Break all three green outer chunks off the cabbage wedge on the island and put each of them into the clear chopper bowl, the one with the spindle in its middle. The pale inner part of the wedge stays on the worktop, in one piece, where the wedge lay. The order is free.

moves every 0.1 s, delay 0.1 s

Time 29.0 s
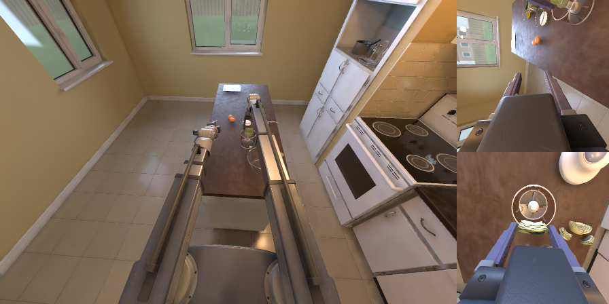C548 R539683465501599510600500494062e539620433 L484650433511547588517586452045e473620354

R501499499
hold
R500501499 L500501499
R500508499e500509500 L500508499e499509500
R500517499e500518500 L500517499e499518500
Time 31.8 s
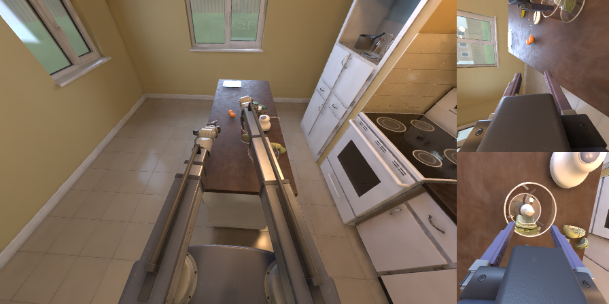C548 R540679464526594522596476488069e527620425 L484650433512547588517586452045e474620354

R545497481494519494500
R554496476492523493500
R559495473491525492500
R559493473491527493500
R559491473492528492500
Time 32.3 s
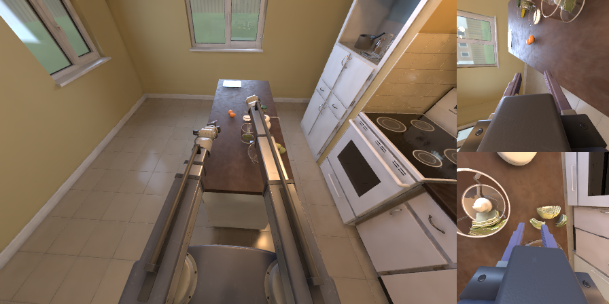C548 R565678453540591498582463457032e541620429 L484650433512547588517586452045e473620354

R558488473493529490500
R557485473495529488500
R555483474496529486500
R546484479498524487500
R534487485499517490500
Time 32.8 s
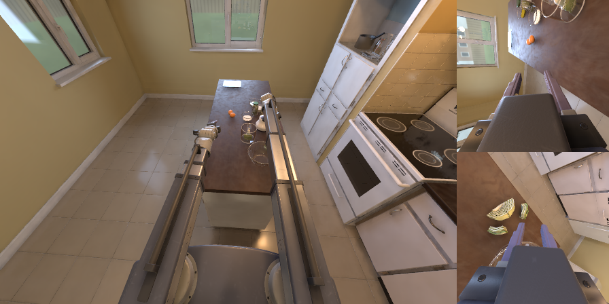C548 R591672442549583471549447431032e556620434 L484650433512547588517586452045e473620354

R517492491499509494500
hold
R500498499
R499499500500500500500
hold
R500501499 L500501499
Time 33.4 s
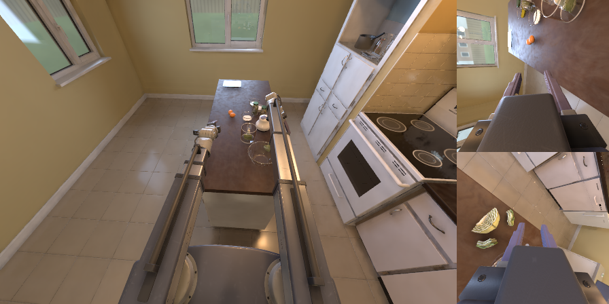C548 R597670439550579465537444426032e563620436 L484650433512547588517586452045e473620354

R500505499e500507499 L499506499e499507500
R500513499e500514499 L499513499e499514500
R499521499e500520499 L500520500e499520501
R499527499e502524498 L500527500e500524502
R500531499e503525497 L500531499e500525503
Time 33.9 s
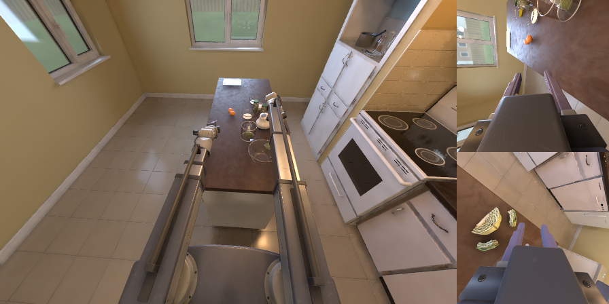C548 R597670439550579465537444426032e563620436 L484650433512547587517586451045e473620354

R500529500e503524498 L500529499e500524502
R500528499e501524499 L500527499e500524501
R500527500e500524499 L500526499e500524501
R500526499e500524499 L500525499e500524500
R500526499e500524500 L500525499e500524500
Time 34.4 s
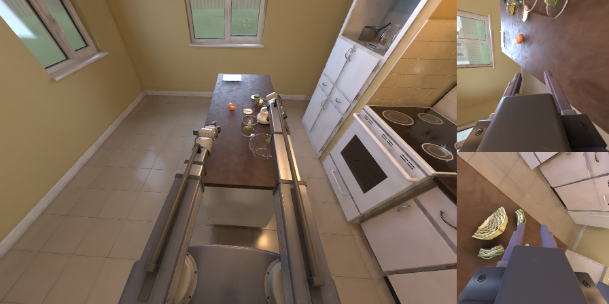C548 R597671439549580466538445425032e564620436 L484651433511549587517585450045e473620354

R500527499e500524499 L500525499e500524500
R500524500e499524500 L500523499e499524500
R500519500e497523502 L500518500e499523498
R499510499e497514501 L500510500e499514499
hold
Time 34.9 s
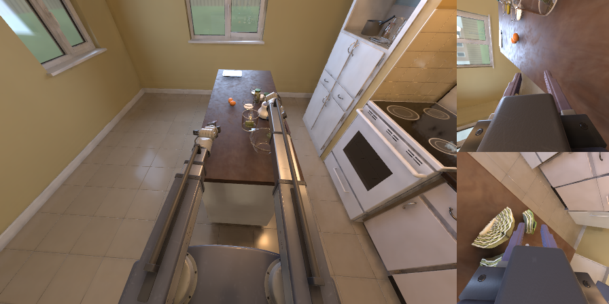C548 R597670439550579465537444426032e563619436 L484650433512547588517586452045e473619354

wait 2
L499499499
hold
R500500499501502501500
R501503497501507503500
R501506496501510506500
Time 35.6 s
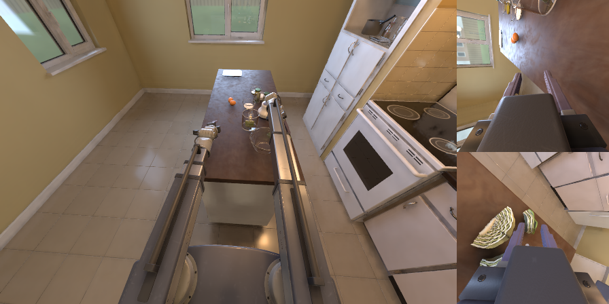C548 R597670439549579464536444425032e564620436 L484650433512547588517586452045e473620354

R502508496502510508500
R501508496502506508476
R501505496501503506500
R500502498501501503500
R500500499500501501500
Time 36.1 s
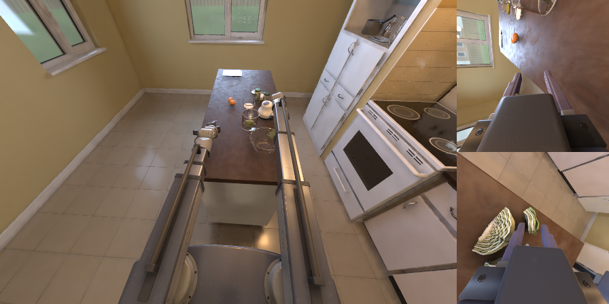C548 R597674438536585461533449420031e571620437 L484650433511547588517586452045e473620354

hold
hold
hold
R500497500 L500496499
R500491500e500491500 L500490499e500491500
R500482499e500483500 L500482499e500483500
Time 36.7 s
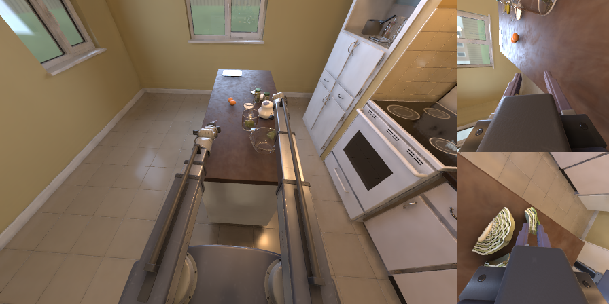C548 R598674437535585461533450420016e572620437 L484650433512547588517586452045e473620354

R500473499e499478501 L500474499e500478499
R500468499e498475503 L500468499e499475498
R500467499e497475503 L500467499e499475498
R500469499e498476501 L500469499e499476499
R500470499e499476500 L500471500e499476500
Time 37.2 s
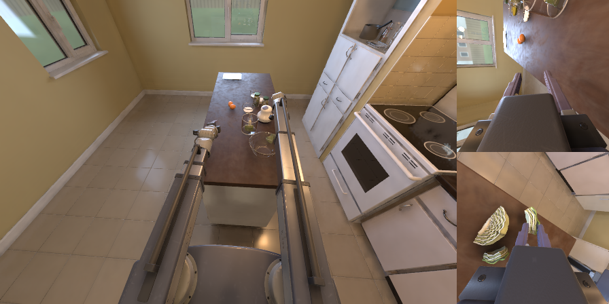C548 R598673437536584460532448421017e571619438 L484649433512545588517587453045e473619353

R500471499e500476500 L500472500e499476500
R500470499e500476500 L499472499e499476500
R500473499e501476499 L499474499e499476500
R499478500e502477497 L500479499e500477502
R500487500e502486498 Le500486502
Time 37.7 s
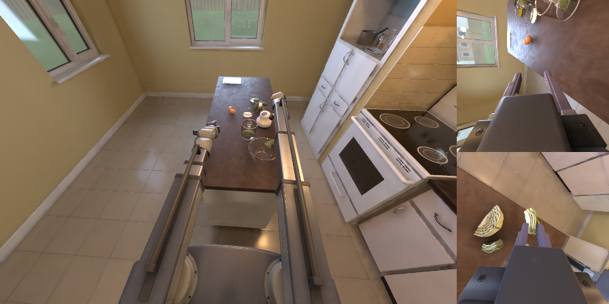C548 R598673437536584460532449421017e571620437 L484649433512546588517587453045e473620353

L500495499
R500500499
hold
hold
R490499506500490501500
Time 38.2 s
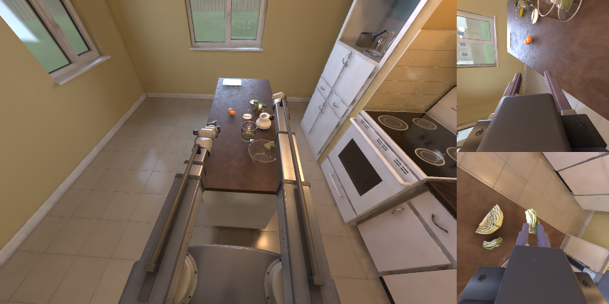C548 R598674437535585461533450420015e572620437 L484650433512547588517586452045e473620354

R478500514501479502500
R465500522501467502500
R459499526500460501500
R456498529500457499500
R456496531499457497500
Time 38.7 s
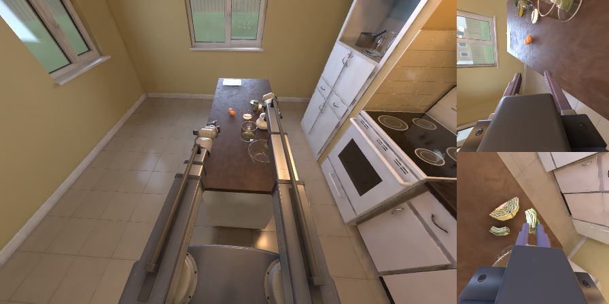C548 R586675445545586477562451439015e556620434 L484650433511547588517586452045e473620354

R455492531499457494500 L500499499
R455489531498457491500
R454486530497458489500
R454485531496458488500
R454488531496458490500
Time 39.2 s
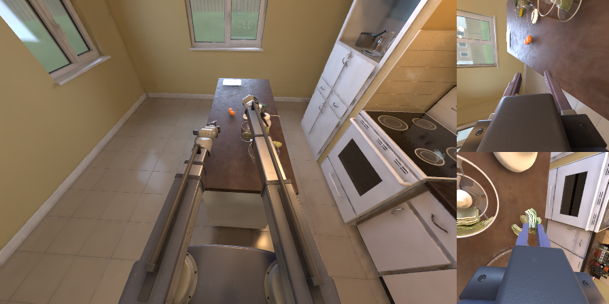C548 R562670462559579516580440502015e525620427 L484650433511547588517586452045e473620354

R455493530495458492500
R463498524495465495500
R473500517495474497500
R486500508497486499500
R495500503
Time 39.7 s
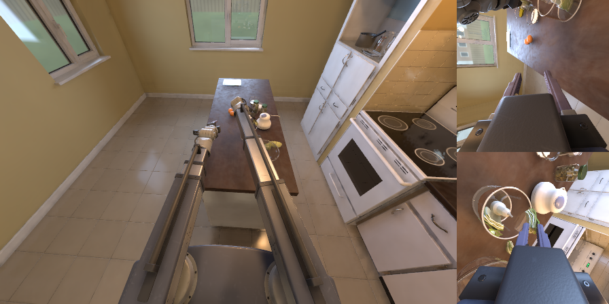C548 R545668474550576541560435547015e517620423 L484650433511547588517586452045e473620354

hold
R501499499
hold
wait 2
R501498498
hold
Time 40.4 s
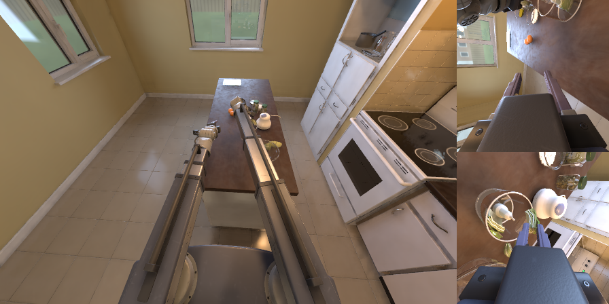C548 R543669475548577542557436551015e517620423 L484650433512547588517586452045e473620354

hold
hold
R500499502500492500500
R499500504500484500500
R499499504500481500500
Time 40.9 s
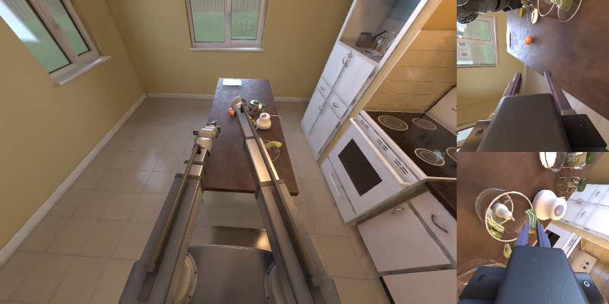C548 R543669475544577547552436556015e519620421 L484650433512547588517586452045e474620354

R498498504501483500500
R499498502501489500500
hold
hold
hold
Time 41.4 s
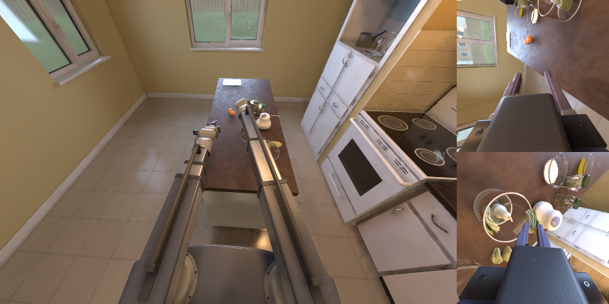C548 R543668477536576554543435563015e524620418 L484650433512547588517586452045e473620354

hold
R501505501497500502500
R502511502493500505500
R503516503489500507500
R502518503487500509500
R503518503486500509500
R503516503486500510500
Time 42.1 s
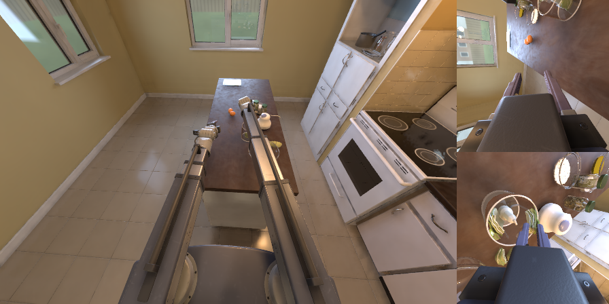C548 R544675478528587541548450572015e530620429 L484650433512547588517586452045e473620354

R502513502487500509500
R501509501490500507514
R501504500494500504510
hold
R500499499
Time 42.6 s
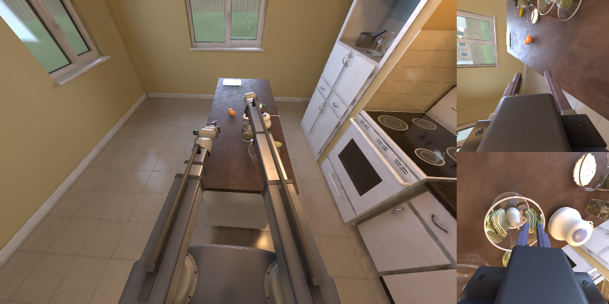C548 R545680479517595526553469579020e535620438 L484650433512547588517586452045e473620354

hold
hold
hold
hold
hold
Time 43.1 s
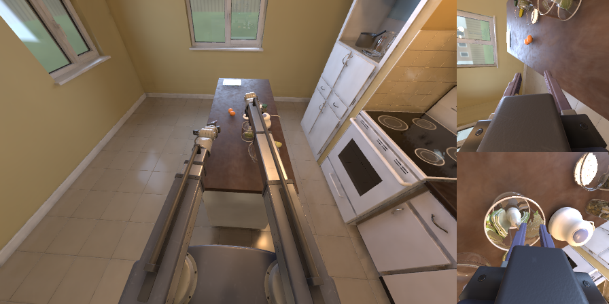C548 R545680479517595526553469579025e535620438 L484650433512547588517586452045e473620354

hold
R500497499505498503500
R500494499510496506500
R501491498514495507500
R500488499515496508500
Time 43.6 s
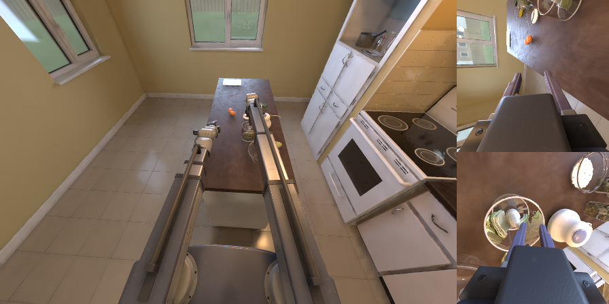C548 R544680479513594532552467578025e537620434 L484650433512547588517586452045e473620354

R500487499515496508500
R501486498514496508507
R508490491509500512500
R516496483502504518500
R525502472492509526500
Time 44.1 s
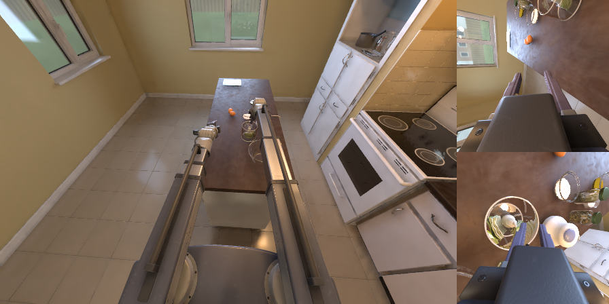C548 R545674478498586552554458573025e546620421 L484650433512547588517586452045e473620354

R531504464483511532500
R535504459475511532500
R536501458470509529500
R528498466474505521500
R515497481485502511500
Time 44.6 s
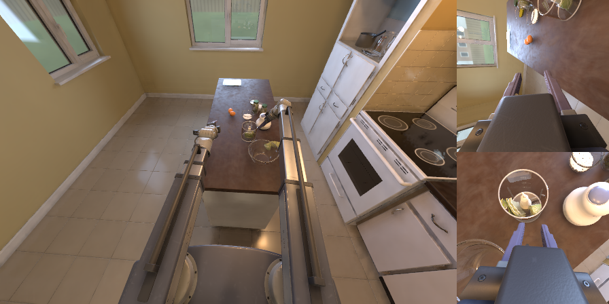C548 R562676460460588525575516564032e584620420 L484650433512547588517586452045e473620354

hold
L499499499
hold
hold
hold
hold
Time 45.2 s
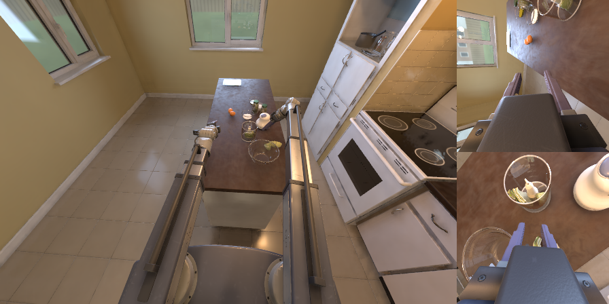C548 R564675457455587518574525562032e586620421 L484650433512547587517586452045e473620354

R498499500
hold
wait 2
R507497492495500503500
R514495484490500507500
R523492476484499510500
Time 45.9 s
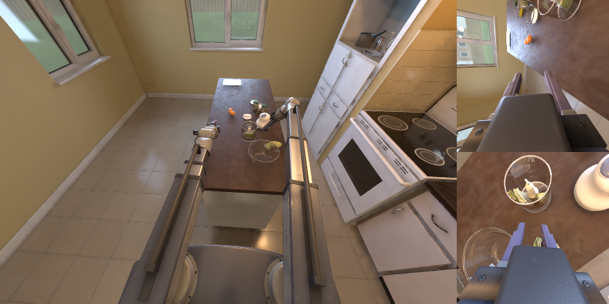C548 R565675455453587515573529561032e590620422 L484650433511547588517586452045e473620354

R525488472480497512500
R523487475482497510500
R517488481486497508500
R510493488
R503496495
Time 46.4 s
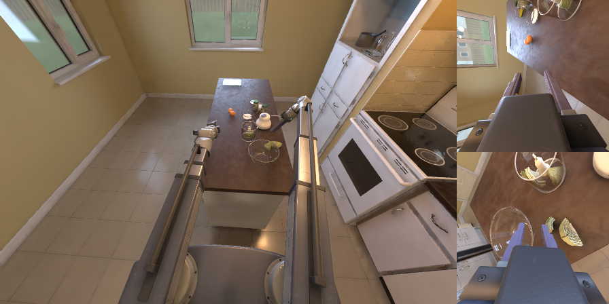C548 R575670445440579491565555552032e605620427 L484650433511547588517586452045e473620354

hold
hold
hold
R501499500
R503499501
hold
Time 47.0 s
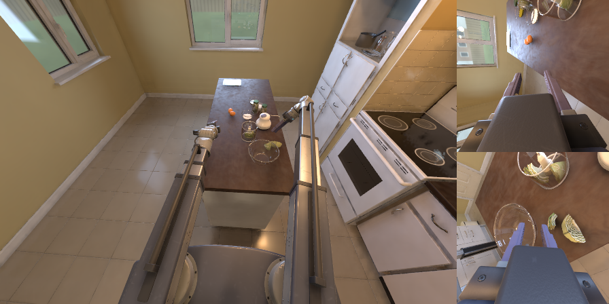C548 R576670444439579490564556552032e605620427 L484650433511547588517586452045e473620354

hold
hold
hold
R499503499e500505501 L500503499e500505500
R499510500e500512501 L500510499e500512500
R500519500e500519501 L500519499e500519500
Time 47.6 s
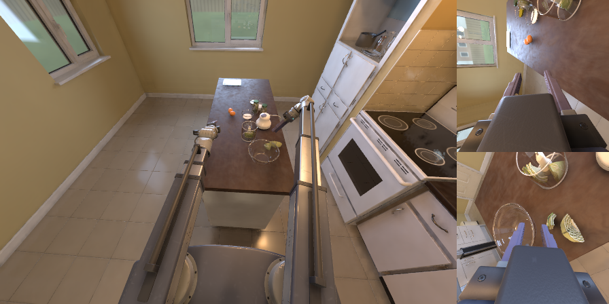C548 R576670445439579490564556552032e606620427 L484650433512547588517586452045e473620354

R500526500e498523500 L499526500e500523502
R500530499e497525499 L499530500e500525502
R499529499e496525499 L499530499e500525502
R499528499e498524500 L500527499e500524501
R500526499499500502500e500524501 L500525499e500524500
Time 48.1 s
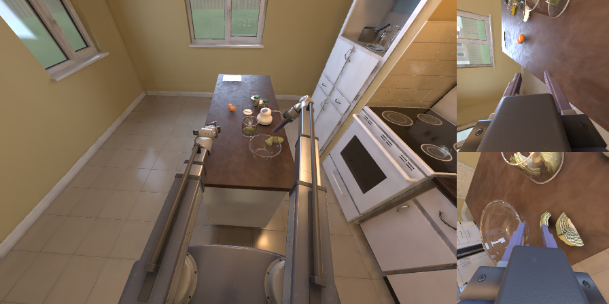C548 R576671445441580490565555552032e605619427 L484651433511549587517585450045e473619354

R500526499e500524501 L500525499e500524500
R500526500e500524500 L499525499e499524500
R500523499e502524500 L499522499e499524499
R500515499e503519500 L500514500e499519499
R500506499
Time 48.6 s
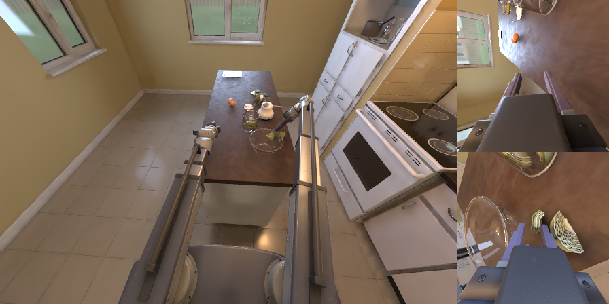C548 R576670445440579489564556552032e606620427 L484650433512547587517586452045e473620354

L500499499
hold
hold
hold
R497502498500497497500
R495506497499493494500
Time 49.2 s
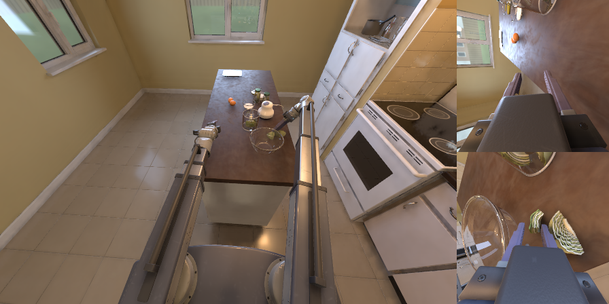C548 R576670445440579489564556552032e606620428 L484650433512547588517586452045e473620354

R494508496498492492500
R496508497498494492476
R498505498498497494500
R499502499499499496500
R499500499
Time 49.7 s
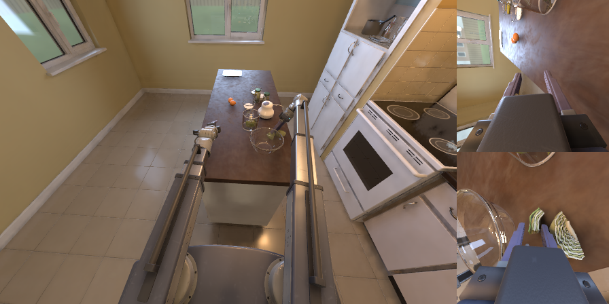C548 R575674444451585481565551556032e598620431 L484650433511547588517586452045e473620354

hold
hold
hold
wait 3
R500497499 L500497499
R500492499e499493500 L500492499e500493500
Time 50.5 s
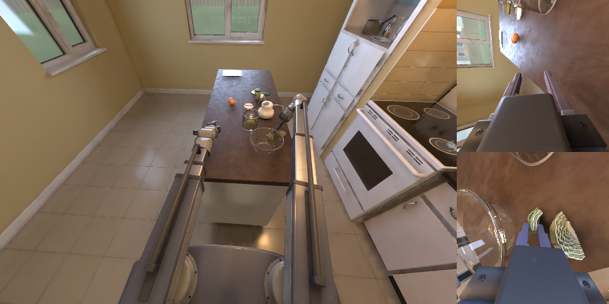C548 R574674443451585481566550556015e598620431 L484650433511547588517586452045e473620354

R499484499e499485500 L500484499e499485500
R499476500e501479501 L499476499e499479500
R499469500e503476502 L499469499e499476499
R500467499e504475502 L499468500e499475498
R500469499e503475501 L500469500e500475499
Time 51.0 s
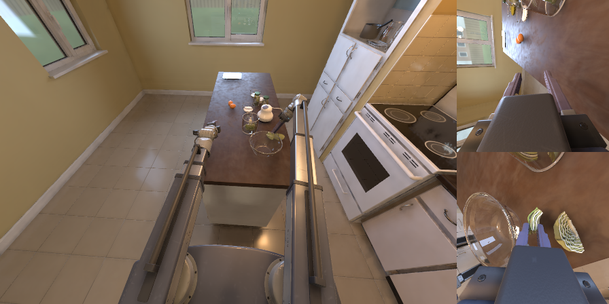C548 R574674443450585481565551556015e598622431 L484649433512546588517586453045e473622353

R500469499e502476501 L500470500e500476499
R499470499e500476501 L500472499e500476499
R499469499e501476501 L500471499e499476499
R499470499e500476501 L500471499e499476499
R500474499e498476500 L499475499e500476501
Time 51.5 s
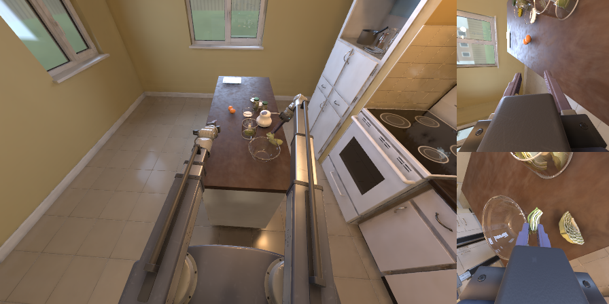C548 R574673443449584481565552556015e599620431 L484649433512545588517587453045e473620353

R500481499e496479499 L499482499e500479502
hold
R500497500
hold
hold
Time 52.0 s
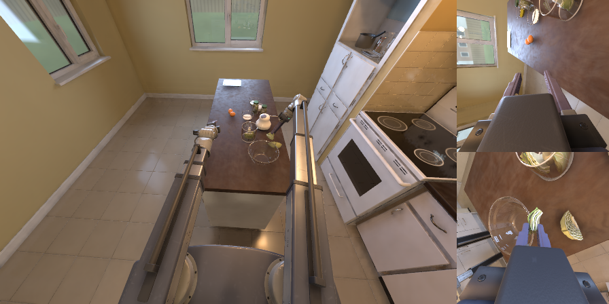C548 R574674443451585481566550556015e598620431 L484650433511547588517586452045e473620354

L500498499
R499498499
R492497504500503501500
R480496512500509502500
R466494522500516504500
R456491529500521506500
R450491532500524506500
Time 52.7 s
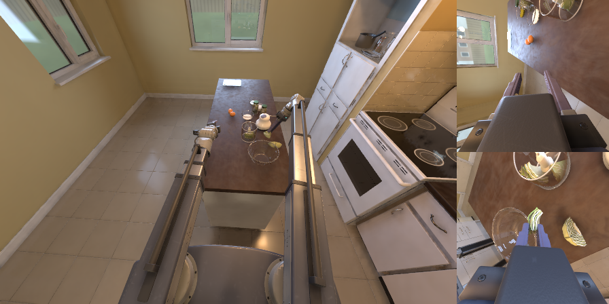C548 R566673449446583489571553546015e591620432 L484650433511547588517586452045e473620354

R448492534501525505500
R449494534501525503500
R449495534502526502500
R455496529502524501500
R465498522502520499500
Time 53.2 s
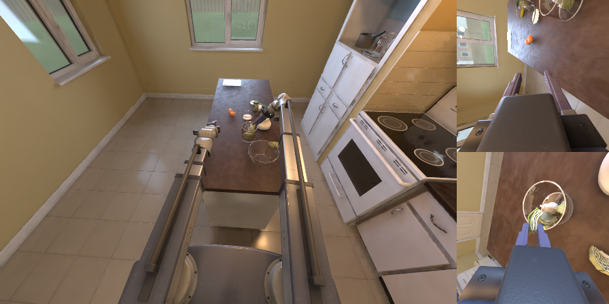C548 R540670466441580514581557514015e571620432 L484650433511547588517586452045e473620354

R480499513501513499500
R490499506
hold
hold
R500500499500500499500
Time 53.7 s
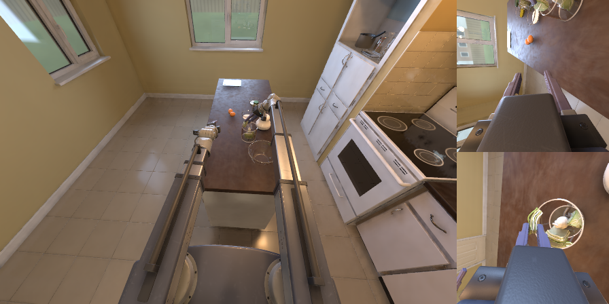C548 R533671471445580524583556502015e565620432 L484650433511547588517586452045e473620354

R501504499499500496500
R500509499498501492500
R499513500498502488500
R497515500497502485500
R497515500497502483500
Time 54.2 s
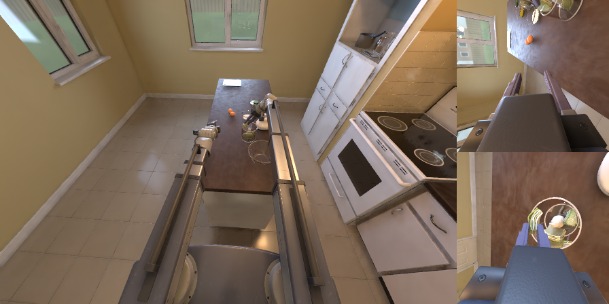C548 R533675472455586523589546499015e560620432 L484650433511547588517586452045e473620354

R497514500496502483500
R498511500497502484500
R499508500497502487515
R500504499499502492510
hold
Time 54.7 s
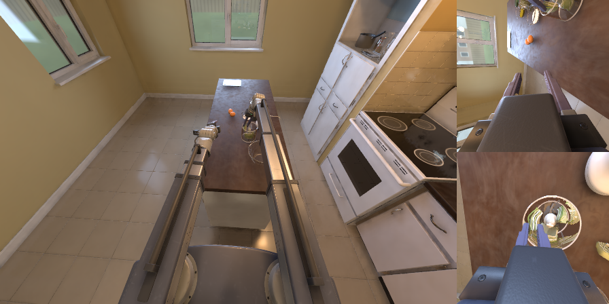C548 R532681472479596518597522494015e546620435 L484650433512547588517586452045e473620354

R500499499
hold
hold
hold
hold
